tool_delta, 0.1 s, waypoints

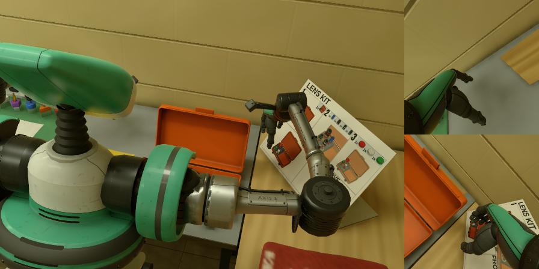R 241 763 1007, 0 100 0, -5 0 100, 60, tips 15 9 125, 21 84 125, 4 84 125, -12 85 122, -27 87 109. L -259 847 1256, 0 100 -1, -14 -1 -99, 94, tips 15 9 124, 23 -99 127, 6 -103 125, -10 -41 66, -21 -39 59. Base. Camera 950, 3 60 80, 100 -5 0

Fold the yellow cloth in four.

R500501501500500500501t500500500i500501500m500500500r500500500l500501500 L470524494499500509501t500500500i500496499m500500500l500500500 B500500500
